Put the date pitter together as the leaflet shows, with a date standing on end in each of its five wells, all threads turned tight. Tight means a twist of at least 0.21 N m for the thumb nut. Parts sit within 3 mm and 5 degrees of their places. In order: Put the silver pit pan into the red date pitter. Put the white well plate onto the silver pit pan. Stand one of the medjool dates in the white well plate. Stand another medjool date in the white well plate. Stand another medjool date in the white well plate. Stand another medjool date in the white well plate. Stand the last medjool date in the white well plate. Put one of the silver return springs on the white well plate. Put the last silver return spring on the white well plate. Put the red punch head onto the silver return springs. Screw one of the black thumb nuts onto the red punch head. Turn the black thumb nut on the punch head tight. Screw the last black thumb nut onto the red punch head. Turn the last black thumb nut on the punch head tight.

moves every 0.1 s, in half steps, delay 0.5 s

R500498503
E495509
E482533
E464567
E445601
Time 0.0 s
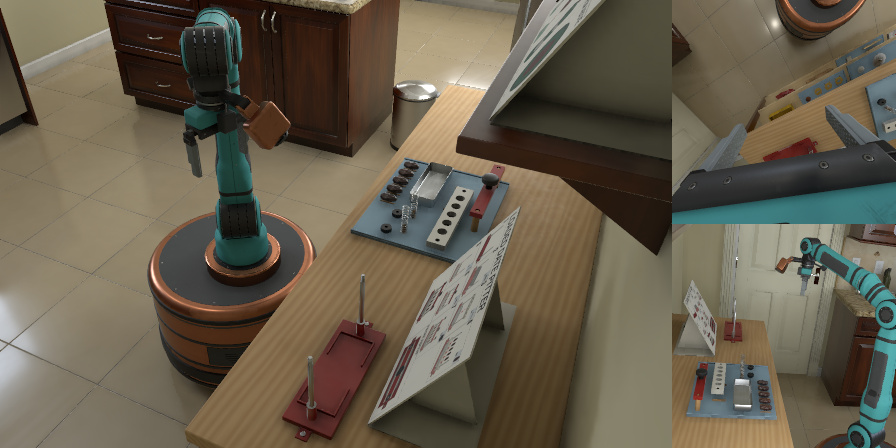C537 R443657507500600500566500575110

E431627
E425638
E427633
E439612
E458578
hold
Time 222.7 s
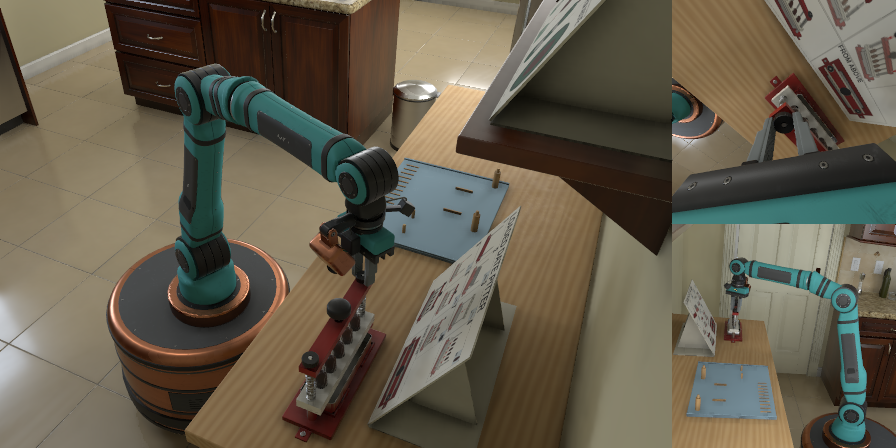C537 R515694461501600500562500422026

R499498502500520500500
hold
hold
hold
R499498502500504500516
hold
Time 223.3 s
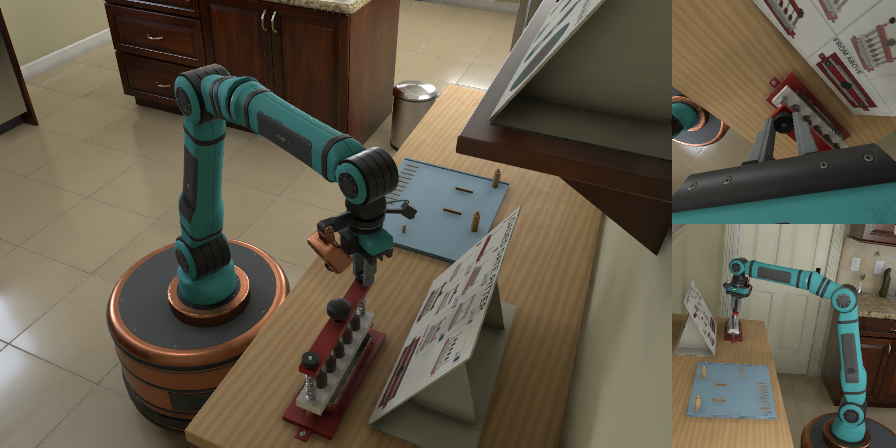C537 R515694461500600500551500414026

hold
hold
hold
hold
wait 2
R499484502
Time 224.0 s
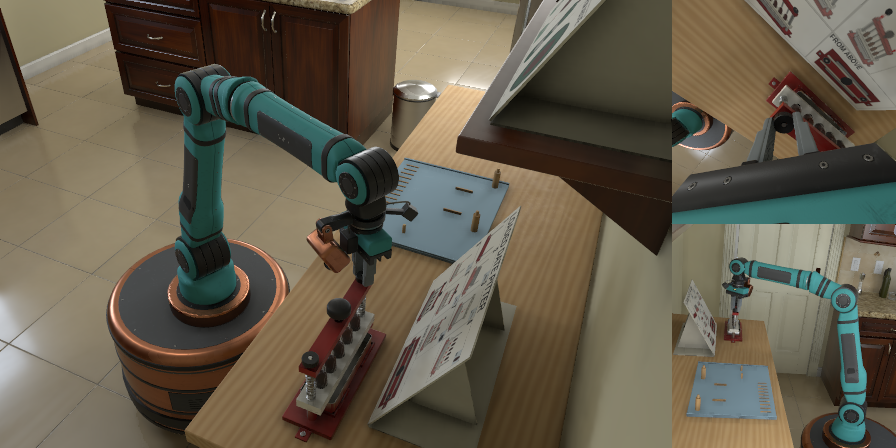C537 R515694461500600500548500413036

R496470503500498500518
R492444502498496499500
R485432503496490498500
R476440503486466492500
R465464501477440484500
R455484500470420481500
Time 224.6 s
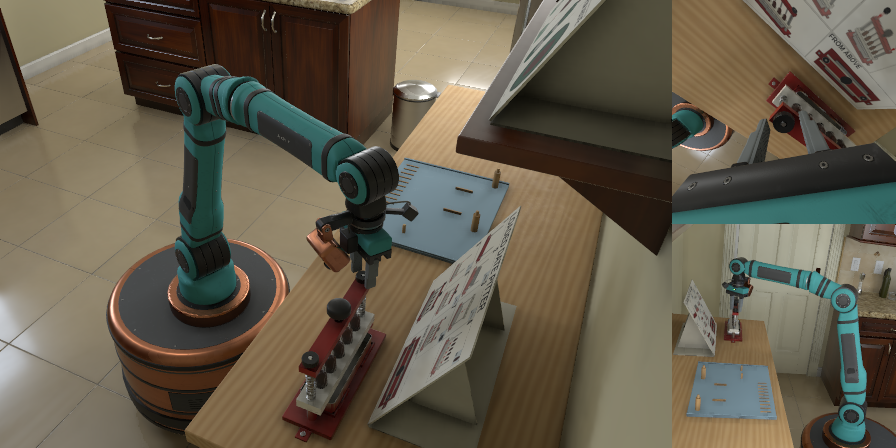C537 R515692461500600500548500412052

R449490500468414479500
R448492500467414479500
R448490503466414477500
R446490505466414477500
R447490506465416479500
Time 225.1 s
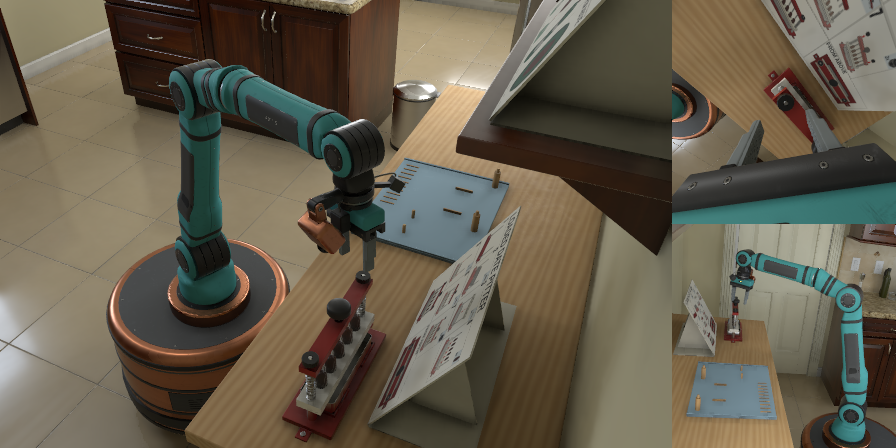C537 R509682461509599491572487432060

R446490504454420484500
R444488502444426490500
R443486502436430493500
R445486504435432495500
R446488503435434493500
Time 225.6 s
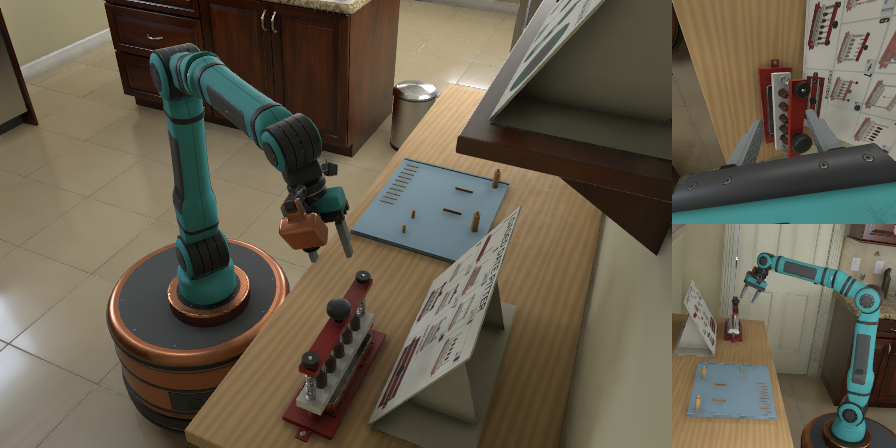C537 R497680461536591481593463496060

R448488503436436493500
R451488503441440493500
R456488506446446496500
R466490506459458496500
R477492505470472498500
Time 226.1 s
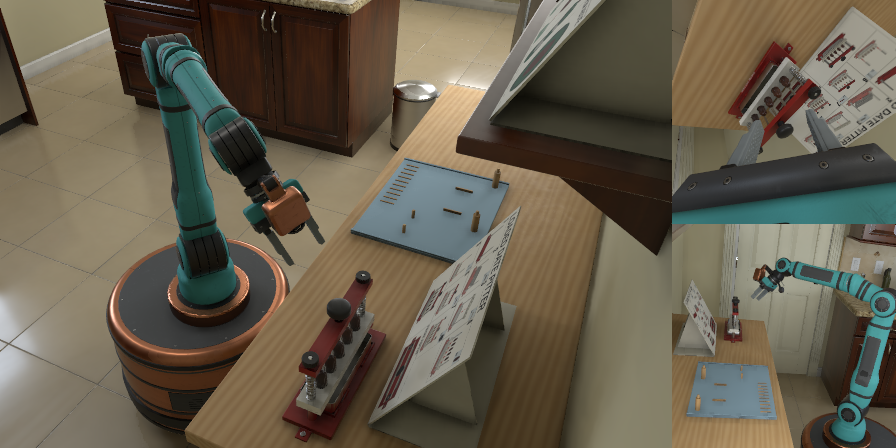C537 R486678461556577468574472561060

R489496504486484499500
R495498503
hold
hold
hold
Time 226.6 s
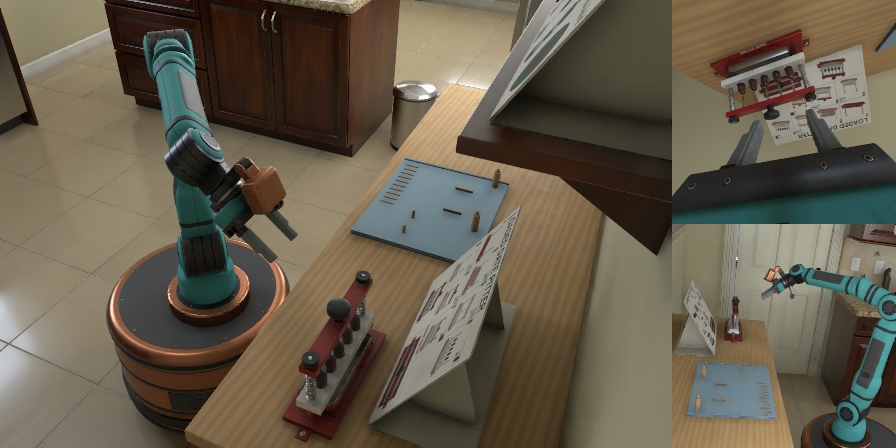C537 R477676462572561466544498590060

hold
hold
hold
hold
hold
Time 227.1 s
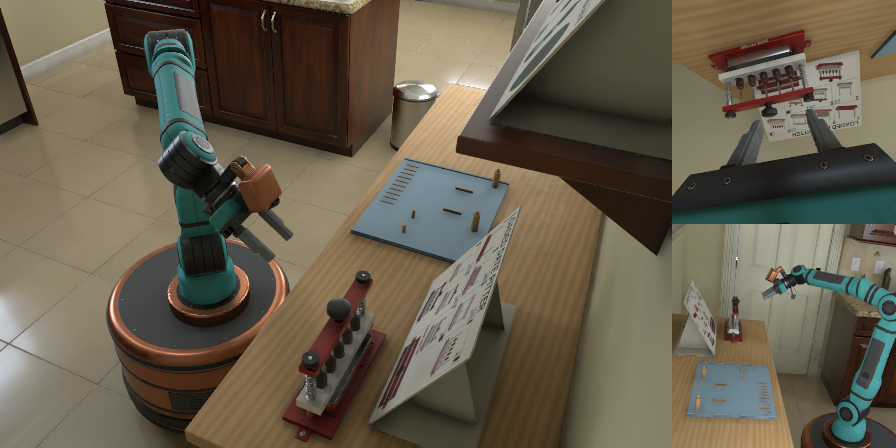C537 R476676462573560467541500591060

hold
hold
hold
hold
hold
